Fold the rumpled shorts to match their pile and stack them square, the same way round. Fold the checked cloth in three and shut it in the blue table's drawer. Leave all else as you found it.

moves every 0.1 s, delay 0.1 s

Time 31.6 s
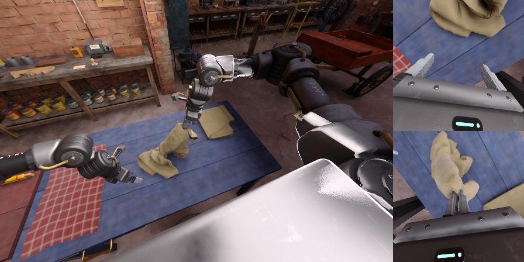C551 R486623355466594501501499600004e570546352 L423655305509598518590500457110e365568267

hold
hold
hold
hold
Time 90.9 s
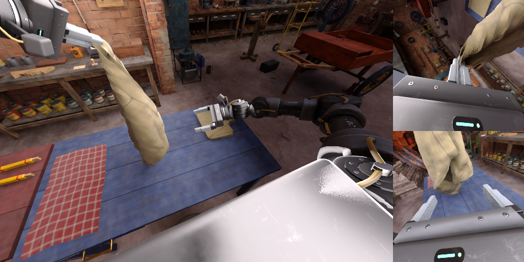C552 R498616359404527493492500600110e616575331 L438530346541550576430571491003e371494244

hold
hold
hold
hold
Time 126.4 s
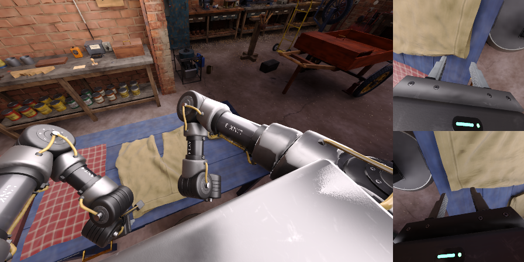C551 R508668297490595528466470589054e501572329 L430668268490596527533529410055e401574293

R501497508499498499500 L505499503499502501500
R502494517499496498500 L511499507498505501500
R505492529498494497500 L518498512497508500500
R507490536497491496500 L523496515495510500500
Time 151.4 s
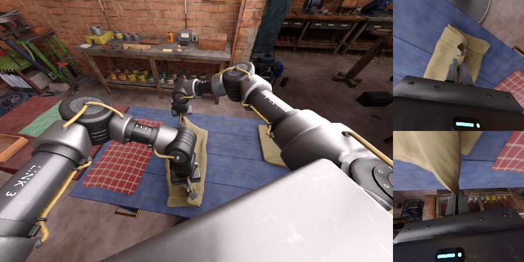C551 R479648399492585552401500484004e537560349 L491653292501600495401500485008e436559304

hold
hold
hold
hold
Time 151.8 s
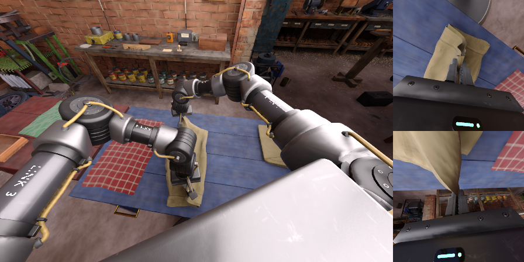C551 R478648399492585552401500484004e537560349 L491653292501600495401500486008e436559304

R497504499 L497503498500501500500
R493509497 L492507497501502500500
R488515495 L487512495501504500500
R484518495 L484515493502505500500
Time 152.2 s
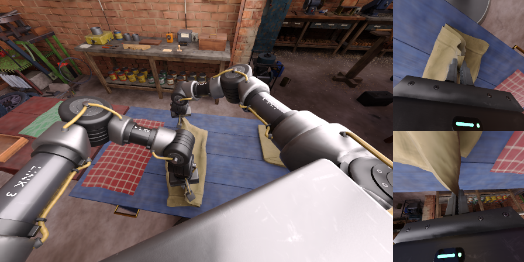C551 R476651398491585552401500484004e534563348 L488656291501600495401500488008e434561304

R483522494 L482518492502506500500
R484522494 L482518492502506500500
R486521494 L484517494502507500500
R489518495500501501500 L487515495502506499500
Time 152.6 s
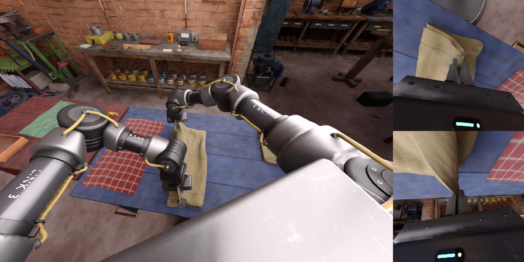C551 R469660396492585552401500484004e527570344 L481663288500600498400500497009e429566303

R493515496501504502500 L490514495501505497500
R496514496501507503500 L493513495500504494500
R495512497501509504500 L494512496500503493500
R496512497501509504500 L494511496500503492500
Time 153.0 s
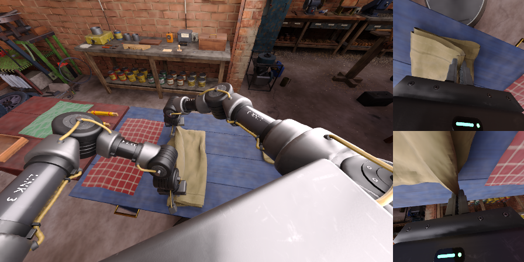C551 R467667394493584553400496494004e523576341 L477669286509600499400509504009e420572300

R496512497501509504500 L495510496499503492500
R497511498501509504500 L496510496499503492500
R498510498500509505500 L497509497499503492500
R498509498500508505500 L497508497499503492500
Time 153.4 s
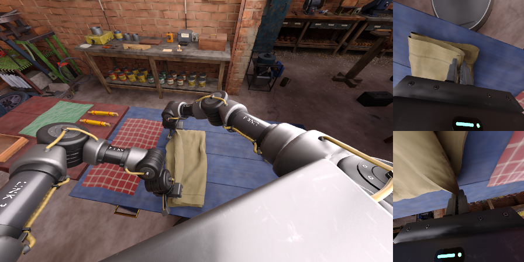C551 R466671393495584554401490506004e520581338 L476673285519598497402519508008e409577296

R498507498501508504500 L498507497499503492500
R499506498501509504500 L498507498500503492500
R500505499501508503500 L499505499500503493500
R500503499501507503500 L499503499500502494500
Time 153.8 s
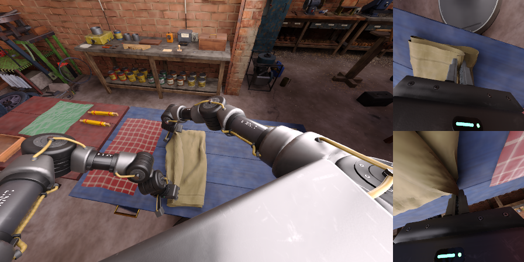C551 R465674393497583556403484518004e518584336 L475676285530595495406530512008e400581290

R500501499500506503500 L500501499500502495500
R500500500500504502500 L501501499500501496500
R500500500500502501500 L501501499499501498500
hold
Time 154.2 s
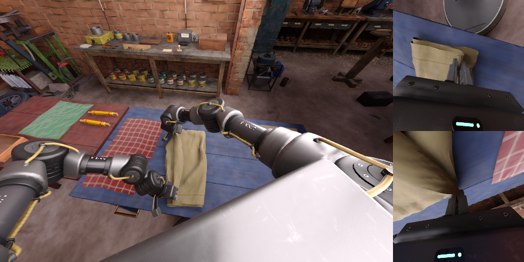C551 R465674392498583556404482523004e518585335 L475677284534594495407535514008e396583288

hold
hold
hold
R493497501500500500527 L492497501500500500522
R486495502500500500534 L485494502500500500529
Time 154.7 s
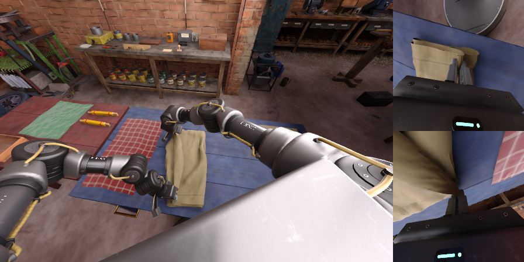C551 R465674392498583556404482523004e516585335 L475676284534594494407535514008e395582288

R482495502 L480494502e483488495
R482496502500500500519 L479495502500500500527
R483494501 L480493503
R485490499500500500503 L483491503
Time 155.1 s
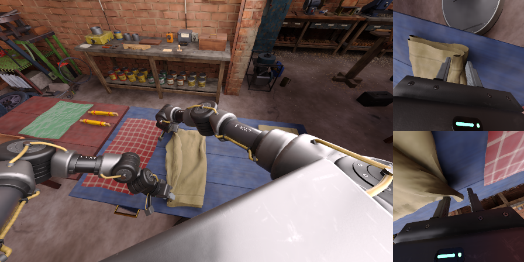C551 R457672393498583556405482523040e508585329 L466673286534594494407535514041e388578285

R487487498 L484488503500500500503
R489484499 L486487502500500500504
R494483499 L490486502
R498484498501500500503 L494487500
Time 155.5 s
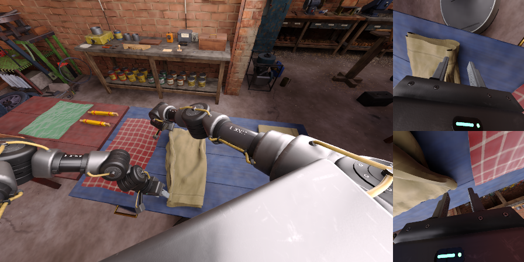C551 R453667393498583556404482523043e504581327 L461669287534594495407535514045e383573283

R501483498 L497486501
R502483497 L498486501
R501481495 L498486501
R501481493 L497486500500500500503
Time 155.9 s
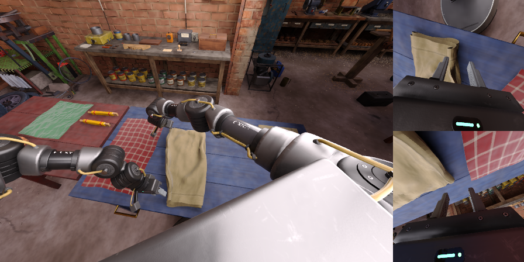C552 R453659391498582557405481523046e508576332 L459662287534594495407535514045e381568283

R501480492 L498485500
R503480492499501500503e506486508 L498485500500500500504
R503479491e506484508 L499485500
R504480491500500500500 L500486500
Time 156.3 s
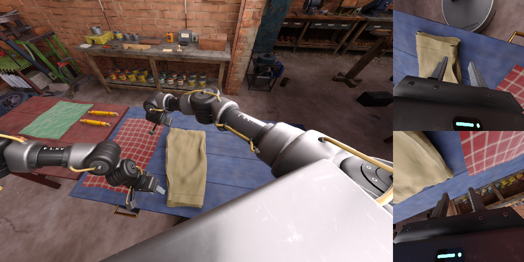C551 R453651388498583556405481524046e511571336 L458657287534594495407535514049e379563283

R502487494 L500491500
hold
R500500500
hold
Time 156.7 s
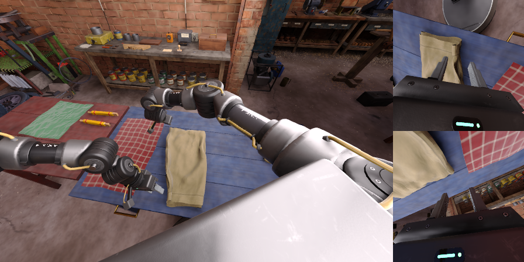C551 R454647386498583556405481524049e512568338 L458654287534594495407535514049e379561283

hold
hold
B498500496
B491500484
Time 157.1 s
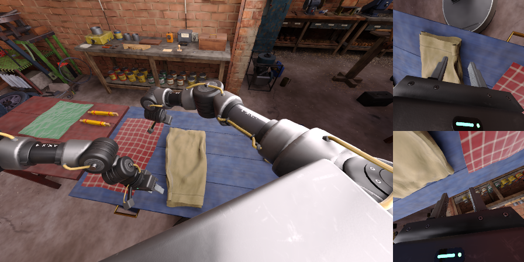C552 R454647386498583556405482524049e512568338 L458654287534594494407535514049e379561282

B482501466
R504498499 L503499499 B473501449
B466502438
B463502433
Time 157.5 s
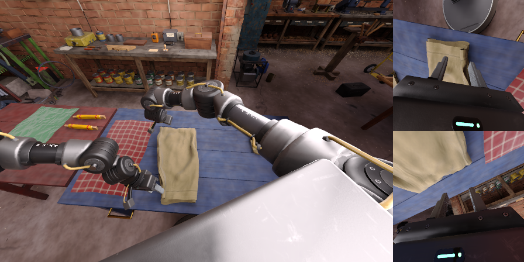C552 R454647386498583556405482524049e513568337 L458654287535594494407535514049e380561282

R502499499 B464502433
B466502439
R497501500 B472502449
B479501463
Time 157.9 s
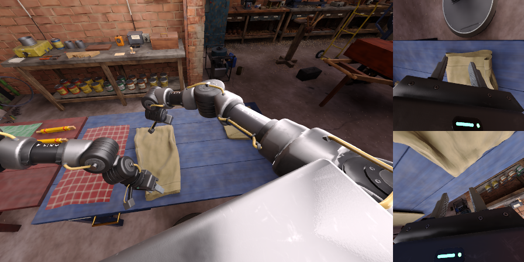C551 R454646387498583556405481524049e510568340 L458654287534594495407535514049e378561283

B490501482
R497501501
R496502501 L497501501
hold
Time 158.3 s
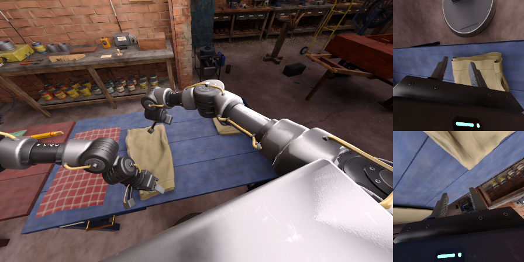C552 R454647386498583556405481524049e513568337 L458654287534594494407535514049e380561283

hold
hold
R502498493499501500500 L500500499500497500500 B500500500
R500499486497503500500 L497501501499494501500
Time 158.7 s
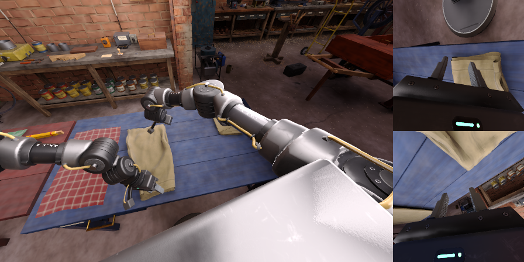C551 R454646386498583556405481524049e512568338 L458654287534594495407535512049e379561283

R499499477495505500500 L494502501497490501500
R501499471494507500500 L494501501497487501503
R502498465492508501500e491495496 L494502501497484501500
R503498462491509501500e489488496 L493502501496483502500
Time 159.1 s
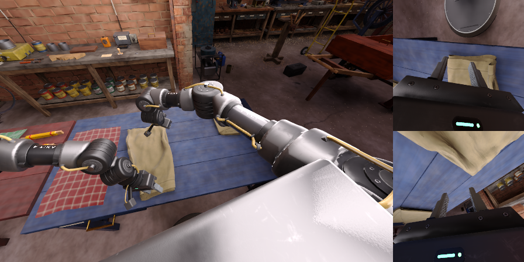C551 R455646372503588547408484536049e510568337 L455655288534594498406533491052e377562281

R503498463492510500500e489489495 L492502501496483502500
R503499463491510500500e489489495 L492502501496482502500
R503500462491510500500e489486495 L492503501496482502500
R504500465491509500500e492484497 L492502501496482501500
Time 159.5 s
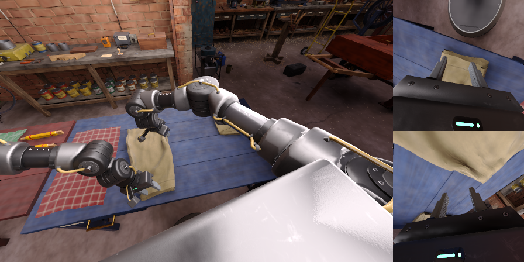C552 R456646358507593537414488549049e507563335 L453656288532595500410530468052e376563279

R505500465491509500500e494486498 L492502501496482501500
R505500466491509500500e495488498 L492502501496482502503
R506500467491510500500e497492499 L492502502497483502500
R506501469491510500500e500496500 L493502501497483502500
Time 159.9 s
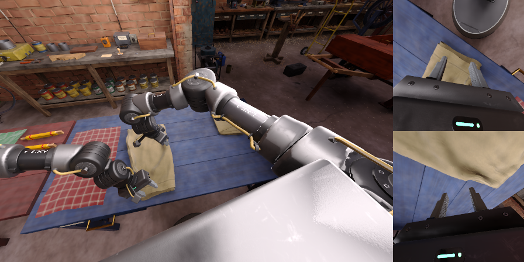C551 R458646344511596524421494561049e505558334 L449657289529596503421526444055e374563277

R507501471492510501500e505497503 L493502501496483502500
R507500471493510503503e506493505 L492502502496482502500
R507502473495510504500e510493506 L492502501496482502500
R506503473496510505500e510494506 L492502500496482502500
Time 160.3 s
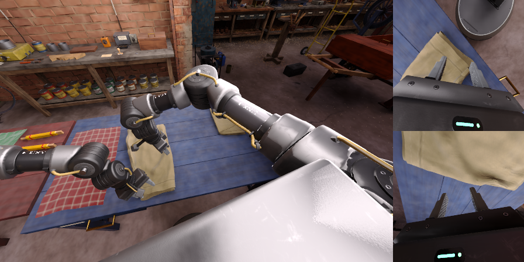C551 R461647331510599513432497573052e507556336 L445658289525597504440519422055e373563277

R506505473496511506500e508496506 L492503500496483501500
R506505474496511506500e508497506 L492502502496483501503
R507508474496511505500e508500505 L492503501496483502500
R507509475497511505503e507501504 L492502501496482502500
